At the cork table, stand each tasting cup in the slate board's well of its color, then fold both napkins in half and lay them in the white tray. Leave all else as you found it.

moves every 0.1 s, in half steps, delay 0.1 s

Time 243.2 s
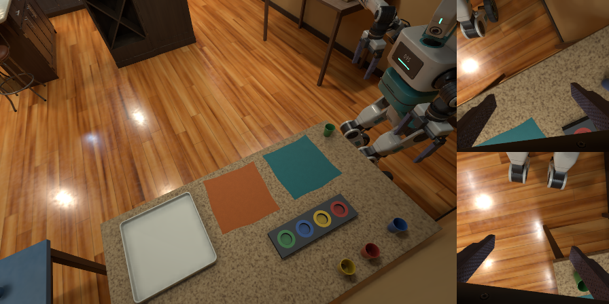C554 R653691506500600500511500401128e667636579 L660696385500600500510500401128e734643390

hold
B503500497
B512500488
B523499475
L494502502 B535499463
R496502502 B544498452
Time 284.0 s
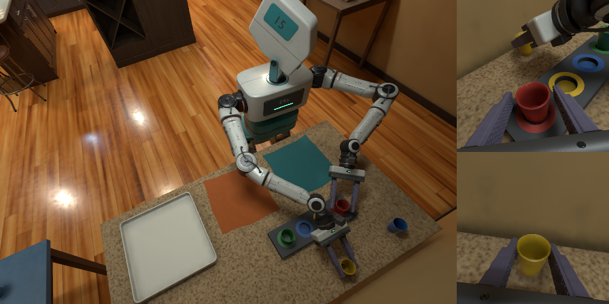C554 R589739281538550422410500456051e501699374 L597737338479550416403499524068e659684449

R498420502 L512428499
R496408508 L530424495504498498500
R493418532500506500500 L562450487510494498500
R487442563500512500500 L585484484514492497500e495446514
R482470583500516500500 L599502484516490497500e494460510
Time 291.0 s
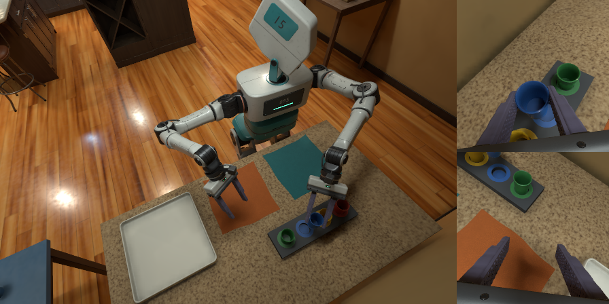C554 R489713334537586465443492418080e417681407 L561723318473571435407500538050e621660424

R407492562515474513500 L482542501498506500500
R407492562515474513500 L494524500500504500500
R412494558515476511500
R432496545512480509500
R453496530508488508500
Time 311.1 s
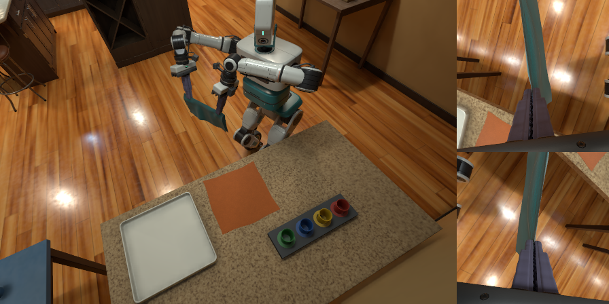C554 R430697479501595468440475424002e420660570 L469697448468594493560526576002e562639427

B538499491
B544500489
B550500488
B555499487
B559499486
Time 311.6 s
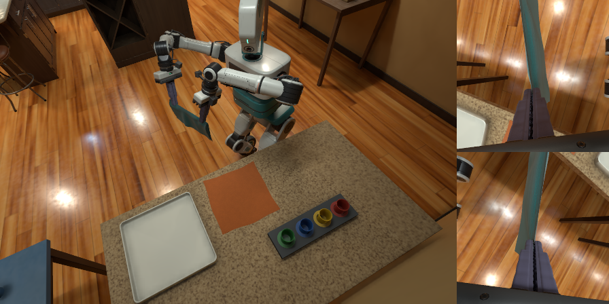C554 R410697467500595468437475427002e405660560 L448697435467594495563526574002e541639412

B562499485
B565499484
B568499484
B570499483
B571499483
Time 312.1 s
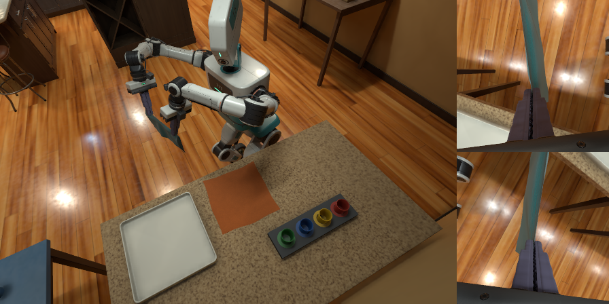C554 R379697452498595468433475430002e380660545 L415697417467594496567526570002e508639389

B572499483
B572499483
B571499483
B569499483
B567499484
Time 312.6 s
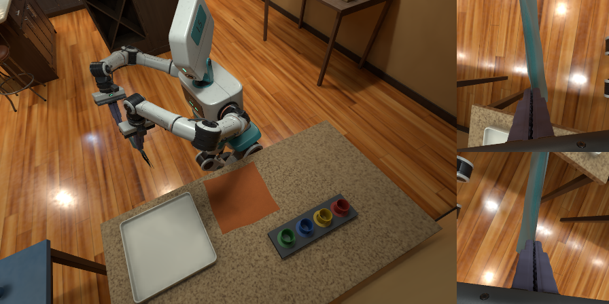C554 R345697436496595468428475435002e352660529 L378697399467594499571526565002e469639365

B564499485
R500500500 B561499485
B557499486
B553499487
B548500489
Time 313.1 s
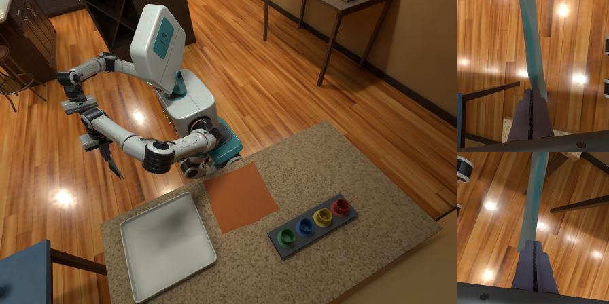C554 R314697425494595469425475439002e326660517 L345697387467595501575526561002e434639347

B542500490
B536500491
B530500493
B523500495
B516500496
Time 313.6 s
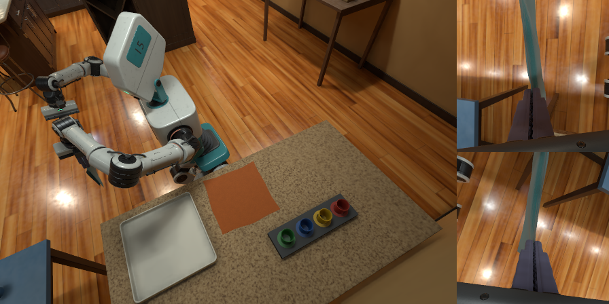C554 R295697419493595469423475442002e309660510 L325697379467595502577526558002e410639336

B510500497
B504500500
L500500500 B500500505
B499500513
B500500521
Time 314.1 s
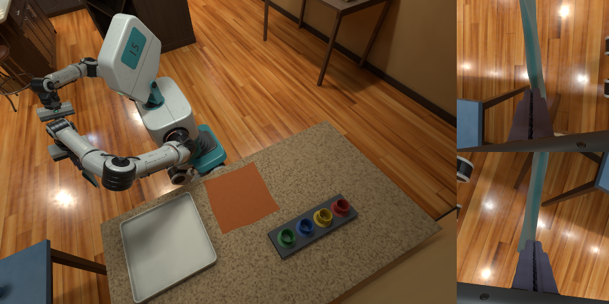C554 R293697417493595469423475441002e305660508 L323697377467594501577526559002e406640334

B500500529
R500500498 B500500536
B500500543
L502500498 B501500549
R500500498 B501500556
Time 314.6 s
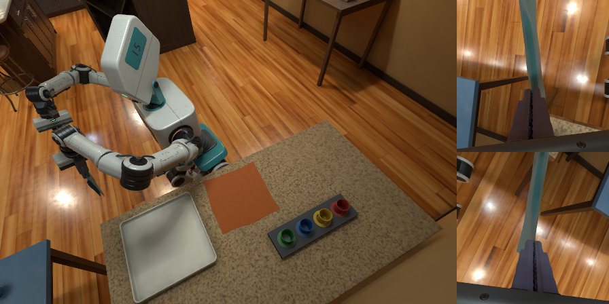C554 R298697400497595468431475432002e299660494 L333697365467594497568526568002e419640333

B500500561
B500500566
B500500571
B500500575
R502500500 L502500500 B500500578
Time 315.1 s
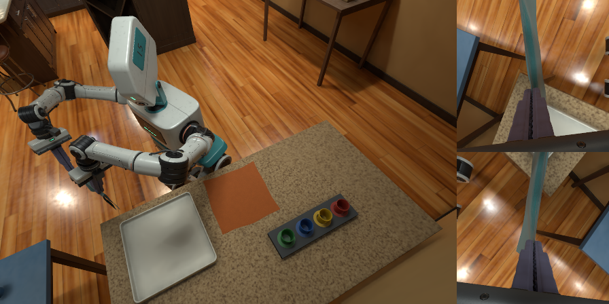C554 R313697372505595469450475417002e291660464 L356697347469594489549526583002e447640337

R502500500498498500500 B500500580
B500500582
B500500583
B500500582
B500500581
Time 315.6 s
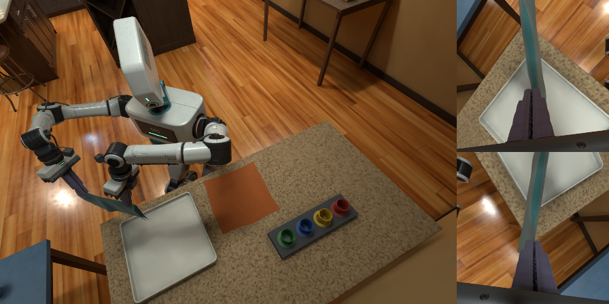C554 R341697344515595471479475406002e291660426 L389697333474594480522526594002e479640351

B499500580
B499500578
B500500575
B501500571
B500500566
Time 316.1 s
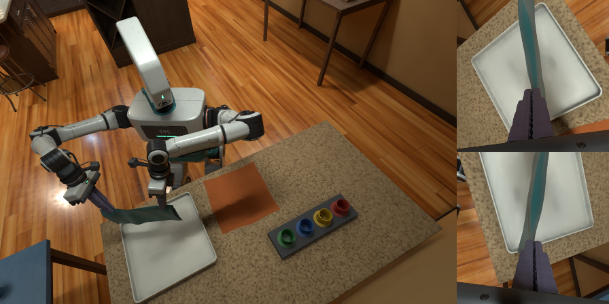C554 R375697326523595477508475404002e303660389 L424697330481594473493526596002e505640374

B500500561
B500500556
R498500500 B500500550
B500500543
L498500500 B500500535
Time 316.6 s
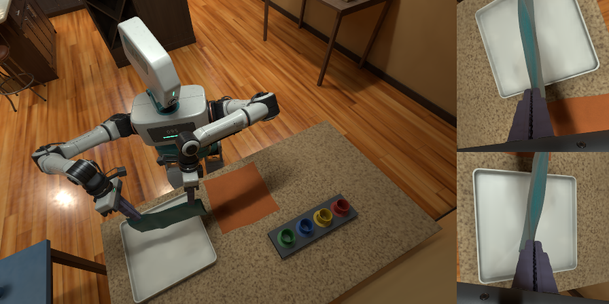C554 R402697320527595482528475407002e319660365 L449697334487594470472526593002e519640395

B500500528
R498500500 B500500521
B500500513
R498500500500502500500 L498500498
hold
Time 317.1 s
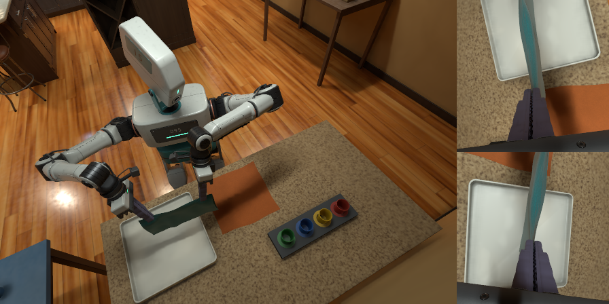C554 R412697319529595485536475410002e328660356 L458697337489594469465526590002e523640405

hold
hold
hold
hold
hold
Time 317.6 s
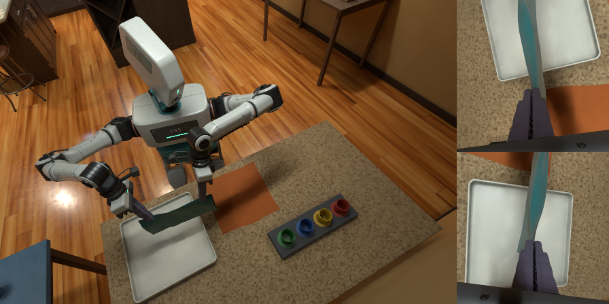C554 R412697319529595484535475410002e328660356 L458697337489594469465526590002e523640405

hold
hold
hold
hold
hold
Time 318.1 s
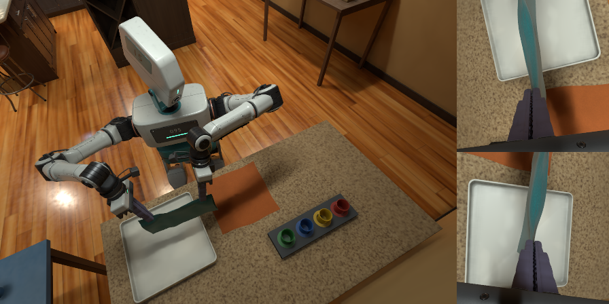C554 R412697319529595484535475410002e328660356 L458697337490594469465526590002e523640405

hold
hold
hold
hold
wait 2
R499504476496500498500 L499504478496498498500
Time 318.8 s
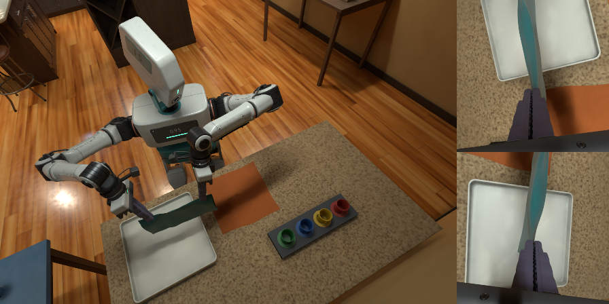C554 R412697319529595484535475410002e328660356 L458697337490594469465526590002e523640405

R500508450492498496500 L498508452492498496500
R499512424490496494500 L497512430490498494500
R498514410486496495500 L496512416486496495500
R498514402484496493500 L496514408484496495500
R500514400484496493500 L496514408484496493500
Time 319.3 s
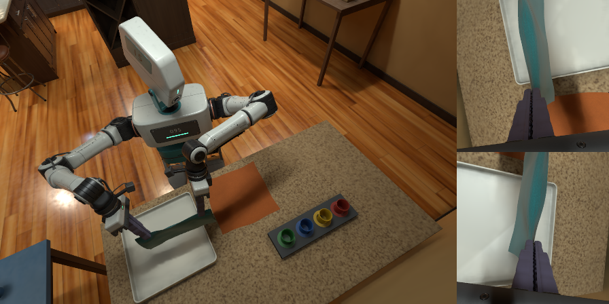C554 R411700302533592477536465413002e329664354 L457699321494592460464535586002e518641399

R500514400484496493500 L496514406484496493500e454508464
R500514400484496493500 L496514406484494493500
R498514398482496493500 L496514406482494493500
R498516398482496493500 L496516406482496493500
R500520406484498493500 L496522412484496493500
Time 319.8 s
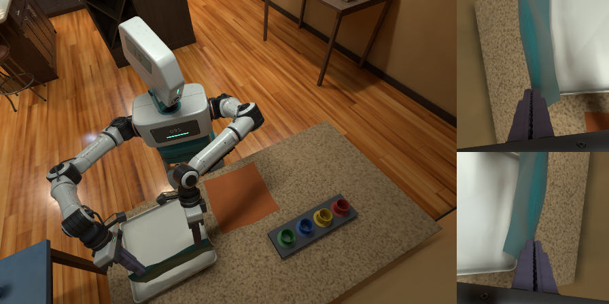C554 R411704274540585466537451421002e335669350 L456704295502585448463549579002e505645388

R498530418484498495500 L497532424484496495500
R496552454490498496500 L494552458
R492568494 L490568496
R483564529e445524516 L481564529
R474552549502500500500 L476554549502500502500
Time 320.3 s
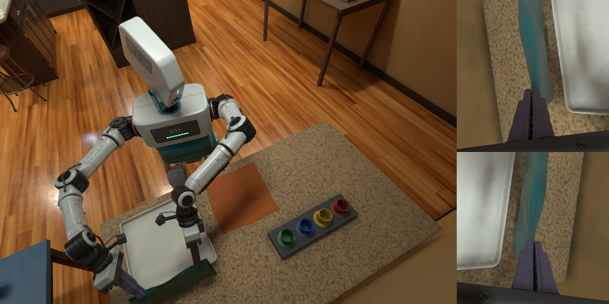C554 R409717262543581460536443426002e338677348 L454717284506580441463557574002e497653381

R471546559504500502500 L472546557
R473548559504500502500 L472546557504500502500e500490506
R473548559504500502500 L470546557504500502500e496490504
R470546557504500502500 L471546559504500502500e494494502
R470546557506500502500 L471546559504500502500
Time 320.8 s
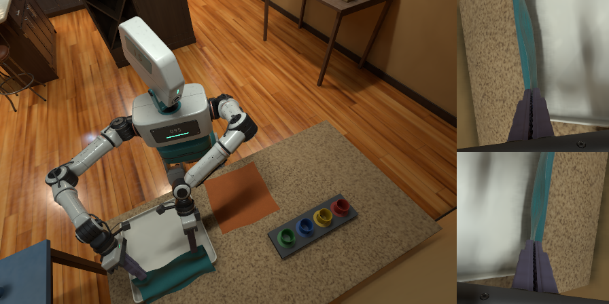C554 R402730278542582461537446425002e321682355 L446730300504582443463554575002e499651383

R471546559506500502500 L472548557506500502500
R472544557504500502500 L470546557
R472544555504498502500 L472544555504500502500
R478536543504498502500 L478534543504500502500
R485524529504500502522 L485524529504500502522
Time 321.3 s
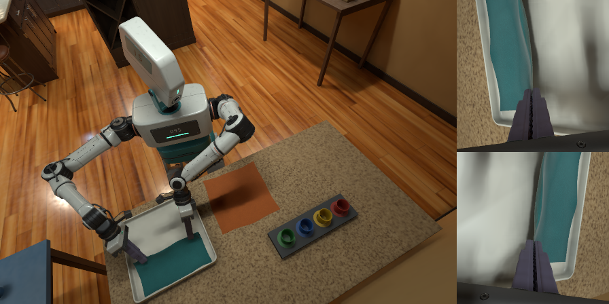C554 R394742293541584465538449423002e309686364 L438742315503584446462551577002e496651382

R493514516 L493514516
hold
hold
hold
hold
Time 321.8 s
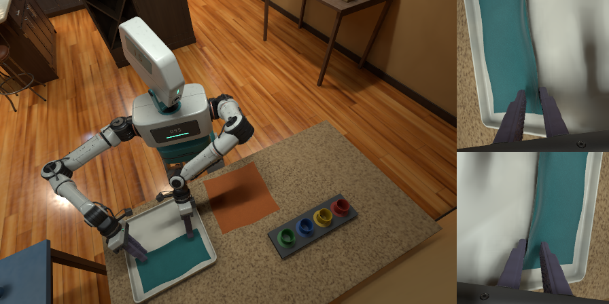C554 R393745296540585466538450422024e307687366 L437745318503585447462550578024e496652381

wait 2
R491484516 L491484516
R484466535 L482466535
R478450543502500500500 L478448543502500500500
R482442545506500504532 L482442545506500502532e505460526
R502438550510502506500 L504438550512502505500e531462533
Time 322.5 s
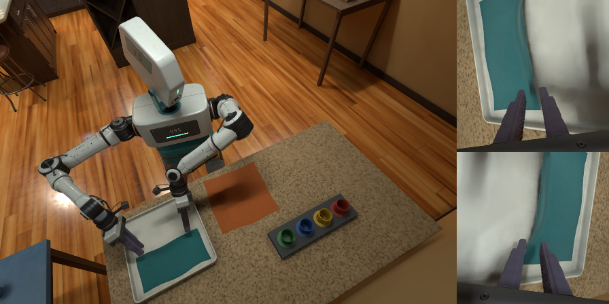C554 R390738302540585466538451422024e303685370 L434738324503585447462550578024e495647384

R531442557514502507500 L532444555516502507500
R562468555516502507500 L564470553516502507500
R586496552516502507500e560472445 L588498548514504505500
R596510550514502507500 L600512546514504505500
R598510552514502505500 L602512548516502505500
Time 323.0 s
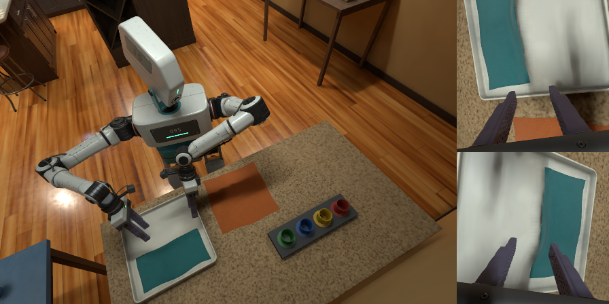C554 R401728316535591476539463416056e310678363 L445727337497591458461538584056e513642394

R596510552514502505500 L600512548516502505500e593528568
R596510552514502505500 L598512548516502505500e585532574
R596510552514502505500 L600510548514502505500e580540581
R596510550514502505500 L600510548514500505500e572544583
R596508552512502505500 L598510548514502505500e562548583
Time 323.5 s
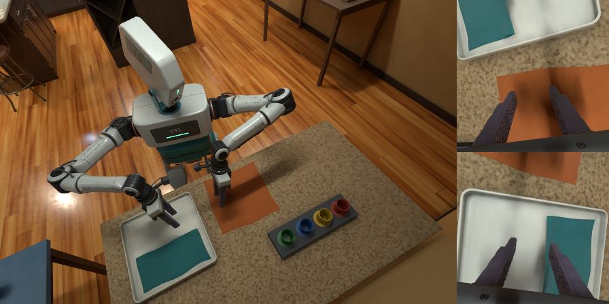C554 R427730330528595488539477411056e334674349 L473730350490595470461524589056e539652414

R596510552512502505500 L600510548516502505500e550548582
R596512552514502505500 L600512548516502505500
R594514552514502505500 L598516548514502503500
R588522552512502503500 L592524550514502503500
R578532551512502503500 L582532548514502503500
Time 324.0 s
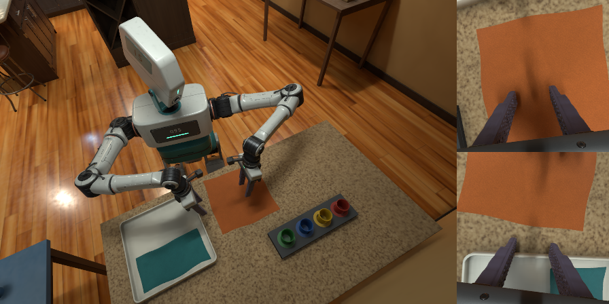C554 R454733344522598500538492408056e364672345 L500733363484597483462509592056e553666437

R558532539510502504500 L560532537512502503500
R537524528506500502500 L539526524508500502500
R517512513 L519514513
R504504504 L506504504
hold
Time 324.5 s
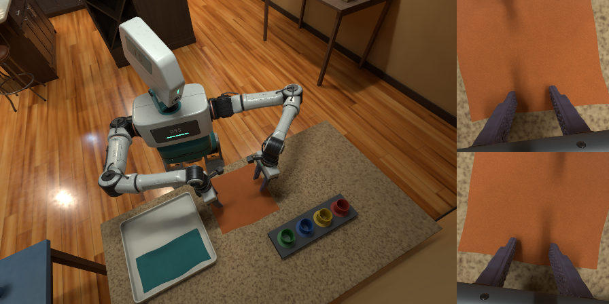C554 R467740354519598507537500407056e379676346 L514740372480598492463500593056e556675447

hold
hold
hold
R500512500 L500512500
R500528500502500500500 L500528502
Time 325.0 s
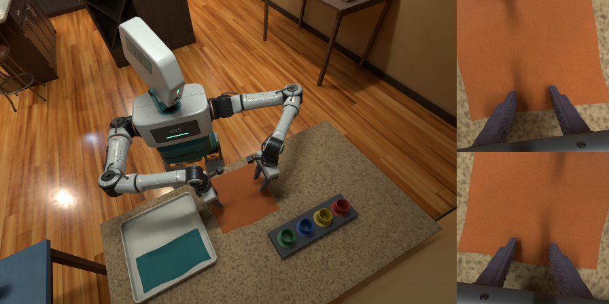C554 R467740354519598507537499407056e379676346 L514740372481598492463500593056e556675447

R498530500 L502530504
R498522498 L504522504
R498512500 L502516504
R500508500 L500512502
R500506500 L498508498
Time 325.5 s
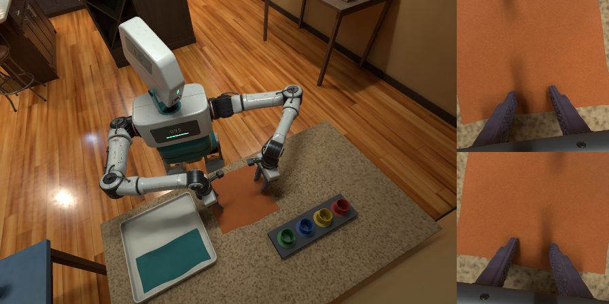C554 R467746354519598508537500407056e379679346 L515747373481598492463500593056e556677448

L498506498
R500502500 L500504500
L500502500
hold
hold
hold
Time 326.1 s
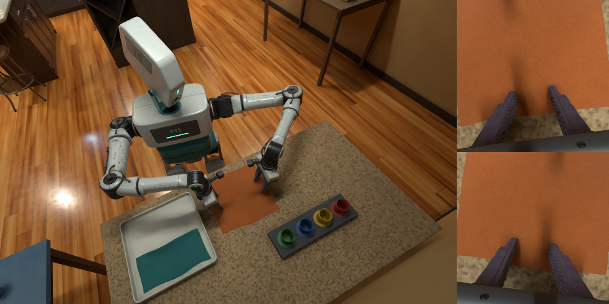C554 R467747354519598508537500407056e379680346 L514748373481598492463500593056e556677448

R502502502 L500502500
R502506502 L498506500
L498506500502500500500
R500504500 L500504500
hold
hold
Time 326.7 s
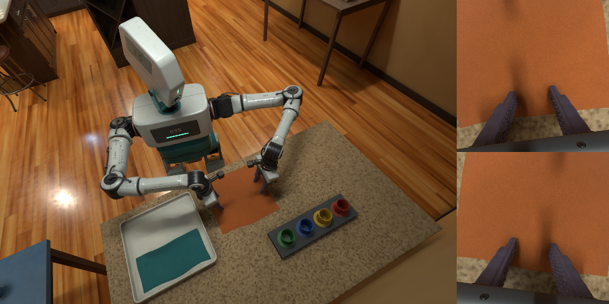C554 R467748354519598508537500407056e379680346 L514749373481598493463500593056e556677447

hold
R500502500 L500504500
R502506500 L498508500
R502508500
hold
L498506500
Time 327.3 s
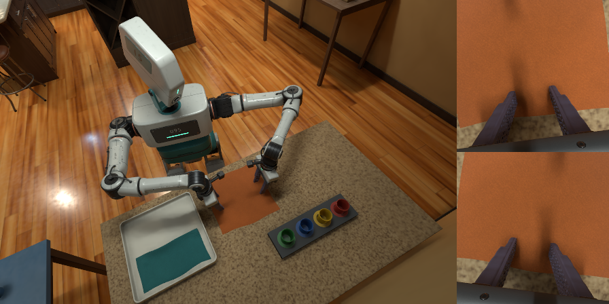C554 R467749354519598508537500407056e379681346 L514749373481598492463500593056e556677447

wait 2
R500504500500500500493 L498506500500500502493
R502504500500500498500
R502504500500500498490 L498506500500500502490
R500506498500500500492
R500506498500500500490 L500506500500500500490
hold
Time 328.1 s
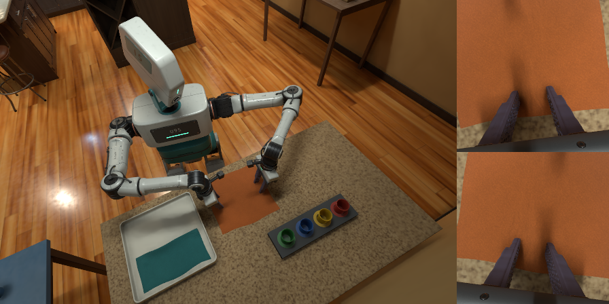C554 R468749354520598508537500407037e379681346 L514749373481598492463500593038e556677447

R502506498500500500494 L500506500500500502493
hold
R502508498500500500493 L500508500500500500493
hold
R500508500500500500493 L500506500500500500493
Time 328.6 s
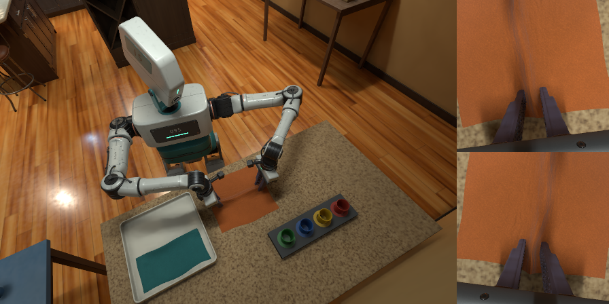C554 R468749354520598508537500407025e379681346 L514749373481598492463500593025e556677447

hold
R500504498500500502491 L502504500502500500491
R500500500500500502491 L502500500502500500491
R500500500500500500495 L500498500500500500495
R502502500 L500502498
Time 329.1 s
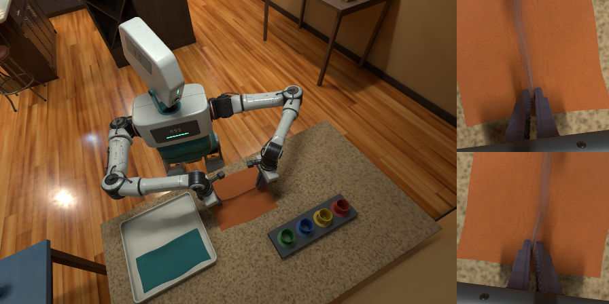C554 R468749354519598508537500407009e380681346 L514749373481598493463500593009e556677447

hold
L500502500
R500504500
hold
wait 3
R500480500 L500480500
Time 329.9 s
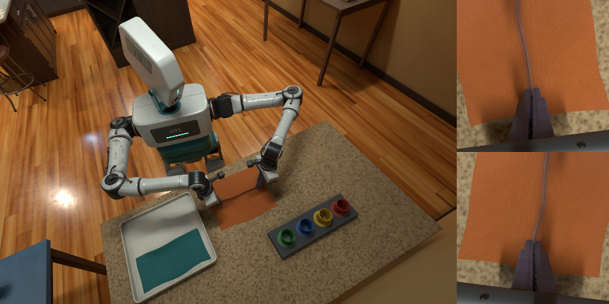C554 R468749354520598508537500407002e380681346 L514749373481598492463500593002e556677447

R500456498 L500454500
R500430498498500500500 L500428500
R502414500 L498414500498498500500
R502404500498498500500 L498406502
R498404498 L498404502500498498500e496470494
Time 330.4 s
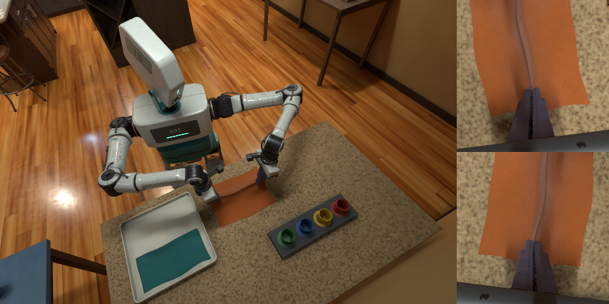C554 R468735354520598507537499407002e380674347 L514735373481598491462501593002e556675448

R488406497498498498500 L488406501500498498500e493462488
R476410497 L474412497498498500500e491460484
R454424494498498498500 L452426496498498500500e487456475
R434442491 L430442495e482450465
R413466488498498500500 L412464492498500498500e480450459
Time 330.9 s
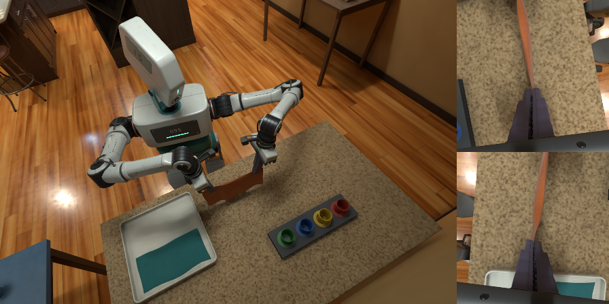C554 R463710353521598506539497408002e375662349 L508710373482598489460503592002e553665444

R405486488 L405484490498498498500e478452455
R403498490500498500500 L401496490e474454453
R403500490500498500500 L401500490498498502500e468454451
R401502488 L401500490e464456450
R403502488498498502500 L402502492498500500500e456454446
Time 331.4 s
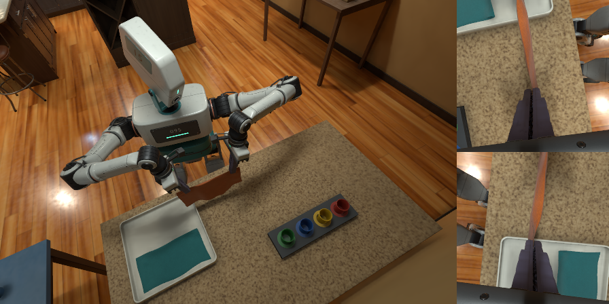C554 R437706350522597504540495409002e351663348 L483705370484598488459504591002e546652431

R403502488 L401502490498498500500e449454444
R401500490500498500500 L399500490e444454446
R403500490500498500500 L401500490
R403502488 L401500490498500500500
R403502488498498502500 L402500492496498500500
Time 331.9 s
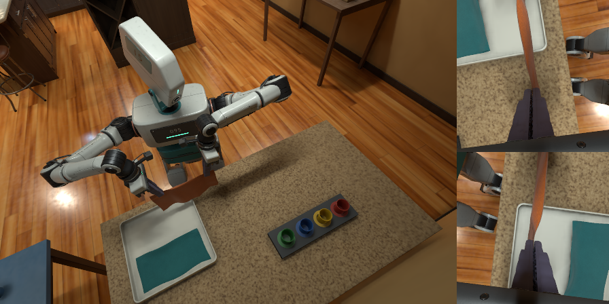C554 R411706347522597503542494409002e326668354 L456706368485598487458506591002e531639416

R401500490498498500500 L402500492
R403500490 L401500490e418470462
R403502488500498500500 L401502490498498502500
R409500490 L408500492
R420500492498498502500e454508550 L418500494498500500500
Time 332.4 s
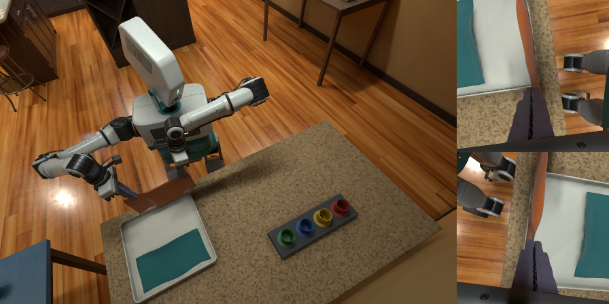C554 R384706344523597503543492410002e306675367 L429706366485598485456508590002e508630404

R440500493 L440500493498500500500
R460500494 L460500496
R480500497500500500500 L480500499
hold
hold
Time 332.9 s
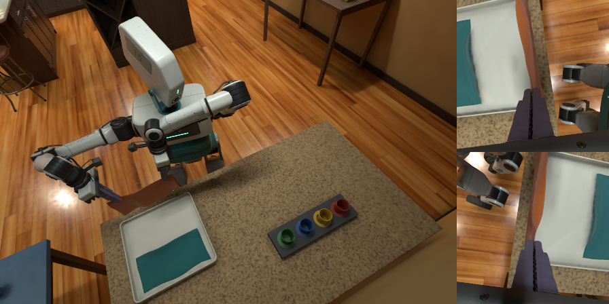C554 R369706343523597502544492411002e298677377 L414706365486598484456509589002e494628399

hold
hold
hold
hold
hold
